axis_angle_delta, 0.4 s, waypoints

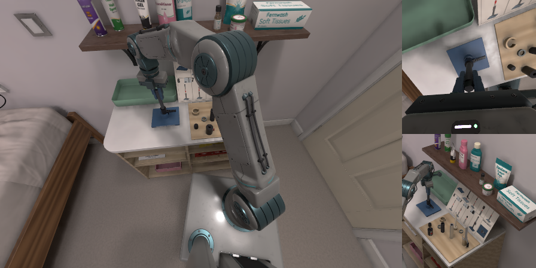R 460 415 856, 0 0 -100, -2 -100 0, 17. Camera -7 159 1304, 53 6 -84, 12 -99 0

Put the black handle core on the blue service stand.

position: 0.0 0.0 -2.5; gripper: 0.0
